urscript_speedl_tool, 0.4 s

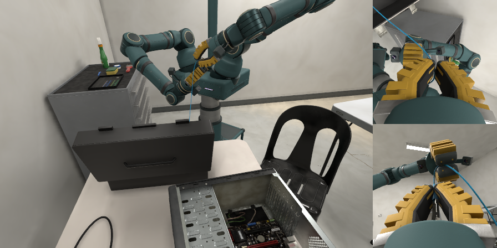R 46 216 747, 60 -70 -40, -48 9 -87, 0. L 38 170 719, -77 54 35, -49 -84 23, 2. Camera 626, -3 52 85, 100 6 0

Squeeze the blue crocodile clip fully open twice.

speedl(in_tool([0.000, 0.000, 0.000, 0.00, 0.00, 0.00]), a=5) # right
rq_move(185) # right
speedl(in_tool([0.000, 0.000, 0.000, 0.00, 0.00, 0.00]), a=5) # left
rq_move(251) # left
